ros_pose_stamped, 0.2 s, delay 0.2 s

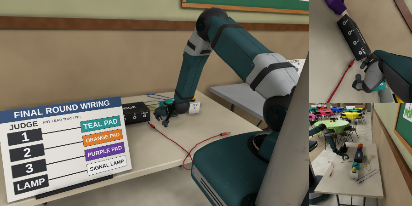R 646 40 50, 28 -17 -94, 93 30 22, 11, tips 17 28 107, 18 66 108, 7 43 74. Base. Camera -181 433 583, 84 -35 -41, -37 -93 4
pose: {position: {x: 0.6462, y: 0.0405, z: 0.0495}, orientation: {x: 0.590, y: 0.790, z: 0.017, w: 0.166}}
gripper: {position: 0.0112}
thumb: {thumb_x: 0.0175, thumb_y: 0.0284, thumb_z: 0.1066}
index: {index_x: 0.0176, index_y: 0.0659, index_z: 0.1077}
middle: {middle_x: 0.0066, middle_y: 0.0433, middle_z: 0.0737}
base: {forward: 0.0000, left: 0.0000, turn_left: 0.000}

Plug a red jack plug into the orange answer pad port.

pose: {position: {x: 0.6083, y: -0.0391, z: 0.0465}, orientation: {x: 0.627, y: 0.763, z: -0.020, w: 0.157}}
gripper: {position: 0.0114}
thumb: {thumb_x: 0.0176, thumb_y: 0.0286, thumb_z: 0.1066}
index: {index_x: 0.0171, index_y: 0.0665, index_z: 0.1070}
middle: {middle_x: 0.0066, middle_y: 0.0433, middle_z: 0.0738}
base: {forward: 0.0000, left: 0.0000, turn_left: 0.001}
